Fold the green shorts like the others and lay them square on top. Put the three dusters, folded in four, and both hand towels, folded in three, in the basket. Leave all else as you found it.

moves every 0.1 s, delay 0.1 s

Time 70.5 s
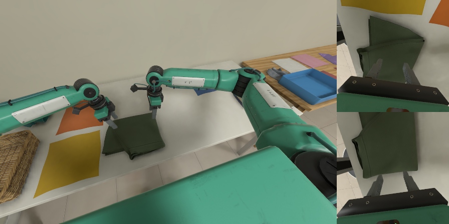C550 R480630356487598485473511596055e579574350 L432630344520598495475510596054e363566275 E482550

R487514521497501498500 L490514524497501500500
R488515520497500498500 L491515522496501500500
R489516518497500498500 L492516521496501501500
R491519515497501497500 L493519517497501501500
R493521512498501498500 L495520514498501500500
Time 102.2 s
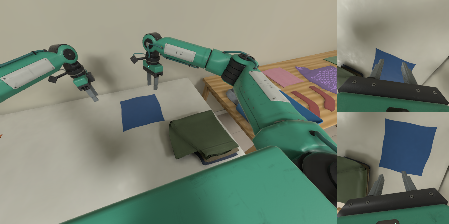C550 R481608384491598482437508577049e569562353 L408608364518598491454516587048e367554282 E482550

E538496
E562493
E569492
E553494
hold
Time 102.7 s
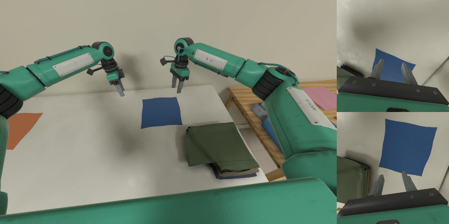C549 R519608384487598485458508590049e597562332 L444608383515598487476516596048e384555312 E496548

hold
hold
hold
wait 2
R501505502501505499500 L511505500502502500500
R503511505503510499495 L522512502504505501496
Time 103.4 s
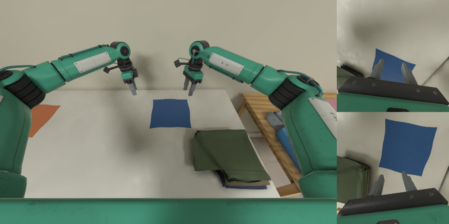C548 R529608382486598486464508593049e604562326 L454609386514598486483516597048e390555320 E500548

R504518508504513498500 L530519504506507501500
R505523509504515498496 L533523505507507501496
R504526508504514498500 L532526504507507501500
R504527507503512498497 L528528503506506501496e520511508
R502529506503510498500 L524528502505505500500e520511508
